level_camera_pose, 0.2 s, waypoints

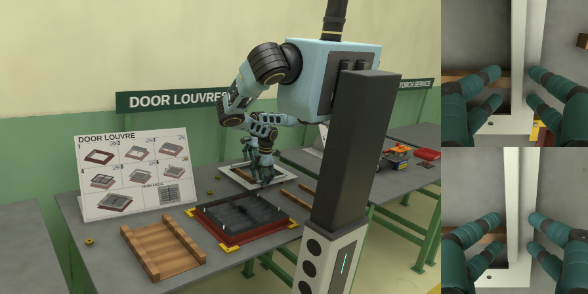R 216 648 1571, -2 100 -2, -57 0 82, 28, tips 19 -22 131, 19 22 131, -19 22 130, -19 -22 131. L 240 647 1353, 2 100 1, 58 -1 -82, 28, tips 19 22 131, 19 -22 131, -19 -22 131, -19 22 131. Base. Camera 685, 3 35 94, 100 -9 0
R554662643498600498443500582028t500500500i500500500m500500500r500500500 L560662588502600501558499418028t500500500i500500500m500500500r500500500 B500500500

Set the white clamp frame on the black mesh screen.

R554662643498600498443500582021t500505500i500495500m500496501r500506500 L560662588502600501558500418020t500494500i500506500m500505500r500495500
